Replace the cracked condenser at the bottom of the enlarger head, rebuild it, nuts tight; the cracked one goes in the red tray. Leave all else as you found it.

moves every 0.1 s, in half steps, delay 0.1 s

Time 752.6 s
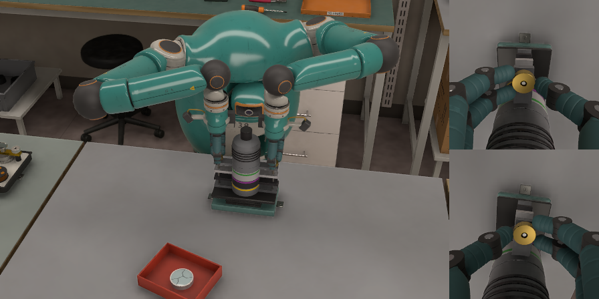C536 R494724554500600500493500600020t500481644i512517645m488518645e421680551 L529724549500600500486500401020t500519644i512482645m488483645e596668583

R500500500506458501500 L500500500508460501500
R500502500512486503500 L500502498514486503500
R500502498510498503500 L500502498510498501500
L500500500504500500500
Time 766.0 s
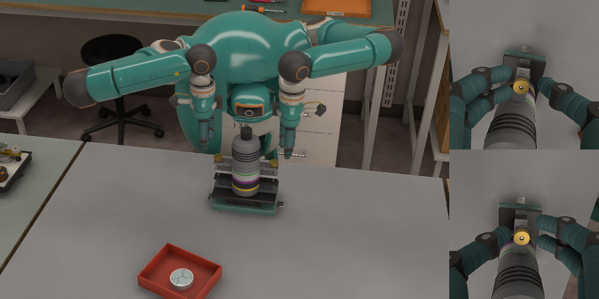C536 R483712555500600504506496600031t500475645i512523646m488524646e412674558 L539712546500600504491504400031t500525644i512477646m488478646e601664586

R451488511496516500500e451480551 L552488493496512500500t500504501
R474494505498510500500m500502500 L528494495
Li500499500
Li500499500m500499500
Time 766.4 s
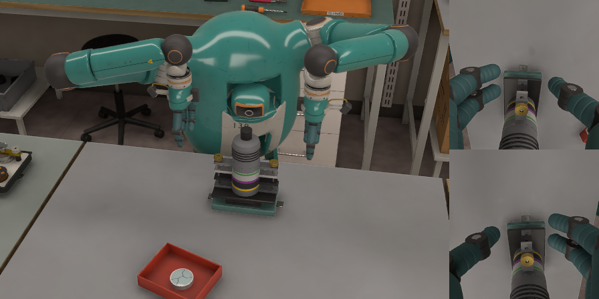C536 R472709558501600500519500598049t500466646i512532647m488532646e401670569 L551710544500600500482500402048t500534645i512468647m488468647e610664591

hold
hold
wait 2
R500500498
hold
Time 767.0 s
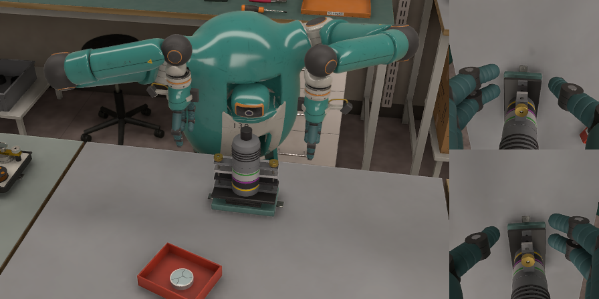C536 R472709558500600500519500598049t500466646i512532647m488533646e401670569 L551710544500600501482501402049t500534645i512467647m488467647e610664591

hold
hold
hold
hold
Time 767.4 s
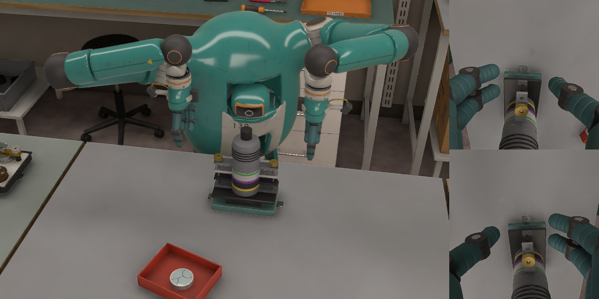C536 R472709557500600500519500598049t500466646i512532647m488533646e401670569 L551710544500600501482501402049t500534645i512467647m488467647e610664590

hold
hold
hold
hold
